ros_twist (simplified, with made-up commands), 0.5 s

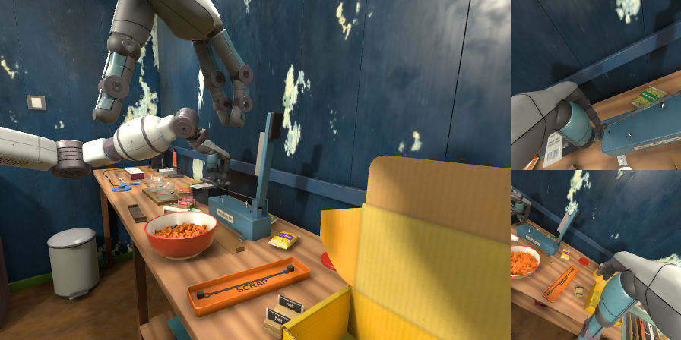R 578 -353 359, 0 0 -100, 100 0 0, 119, tips 21 -14 152, 30 130 154, 6 130 155. L 918 181 123, 0 -6 -100, -98 -20 1, 0, tips 24 -44 153, 26 -70 155, 9 -56 79. Base. Camera 472 -652 345, 58 79 -18, 81 -59 2

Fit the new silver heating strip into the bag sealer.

right_twist: {linear: {x: 0.000, y: 0.000, z: 0.000}, angular: {x: 0.00, y: 0.00, z: 0.00}}
right_gripper: {position: 0.119}
right_thumb: {thumb_x: 0.000, thumb_y: 0.000, thumb_z: 0.000}
right_index: {index_x: 0.000, index_y: 0.000, index_z: 0.000}
right_middle: {middle_x: 0.000, middle_y: 0.000, middle_z: 0.000}
left_twist: {linear: {x: 0.002, y: -0.003, z: -0.024}, angular: {x: -0.01, y: 0.00, z: 0.01}}
left_gripper: {position: 0.000}
left_thumb: {thumb_x: 0.000, thumb_y: 0.000, thumb_z: 0.000}
left_index: {index_x: 0.000, index_y: 0.000, index_z: 0.000}
left_middle: {middle_x: 0.000, middle_y: 0.000, middle_z: 0.000}
cmd_vel: {linear: {x: 0.000, y: 0.000}, angular: {z: 0.000}}
